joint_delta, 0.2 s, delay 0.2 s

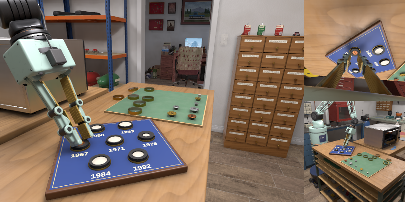R joints -19 47 118 -46 37 -23, 652 58 917, -4 -47 -88, 99 -10 1, 28. Torso joints 219. Base. Camera 291 -255 1155, 90 29 -31, 32 -95 2

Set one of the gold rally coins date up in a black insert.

R500494499506505492509
